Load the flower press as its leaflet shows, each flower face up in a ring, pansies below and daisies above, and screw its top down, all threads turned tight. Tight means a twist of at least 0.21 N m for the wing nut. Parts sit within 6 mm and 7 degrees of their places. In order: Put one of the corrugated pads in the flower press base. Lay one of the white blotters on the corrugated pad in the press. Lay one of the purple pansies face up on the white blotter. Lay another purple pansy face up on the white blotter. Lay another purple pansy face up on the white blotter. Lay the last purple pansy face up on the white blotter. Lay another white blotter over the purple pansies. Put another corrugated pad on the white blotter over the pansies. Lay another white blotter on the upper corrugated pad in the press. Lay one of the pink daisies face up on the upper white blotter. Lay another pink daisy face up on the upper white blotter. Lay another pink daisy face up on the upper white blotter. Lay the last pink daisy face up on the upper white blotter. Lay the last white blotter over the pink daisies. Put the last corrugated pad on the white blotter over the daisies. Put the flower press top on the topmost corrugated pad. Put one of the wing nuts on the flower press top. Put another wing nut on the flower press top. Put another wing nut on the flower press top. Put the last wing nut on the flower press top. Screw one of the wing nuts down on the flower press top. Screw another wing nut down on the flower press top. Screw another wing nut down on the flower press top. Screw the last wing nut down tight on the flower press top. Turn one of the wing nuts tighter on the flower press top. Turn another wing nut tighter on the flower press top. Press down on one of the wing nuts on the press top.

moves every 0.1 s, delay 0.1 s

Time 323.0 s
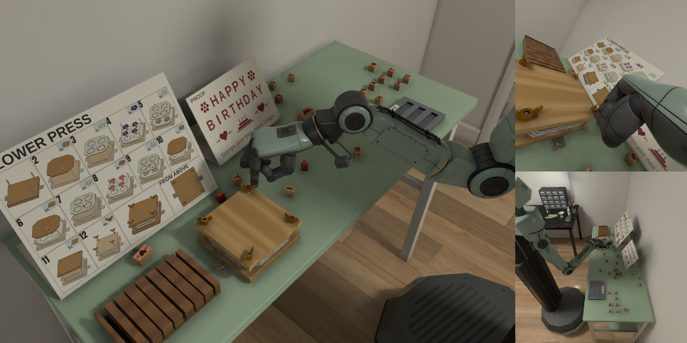C544 R498688433463593498407463496000t528553596i523558649m508553589r487548580e626682433

R494500485i500499500
R489500486
R485500491
R484499497i500502501
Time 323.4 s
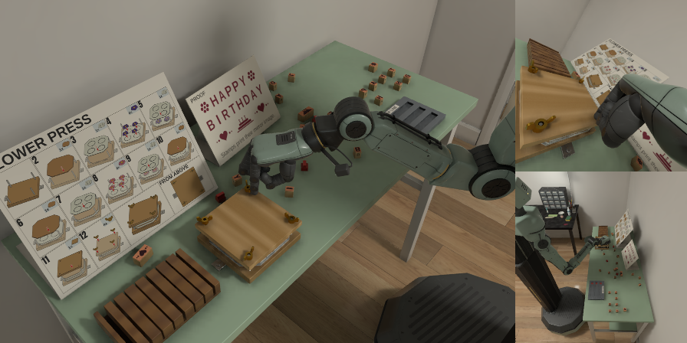C544 R497688427463593498407463496000t528553596i523556648m508553589r487548580e624681432

R486499504
R489499509i499504501
R494500514
R500500517i499503501
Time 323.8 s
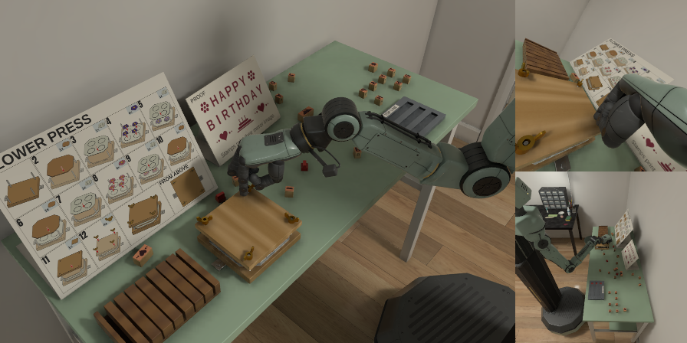C544 R491688428463593498407463496000t528553596i524555648m508553589r487548580e619680433

R506500517
R511500514i500501501
R514500509
R516500503i500499500
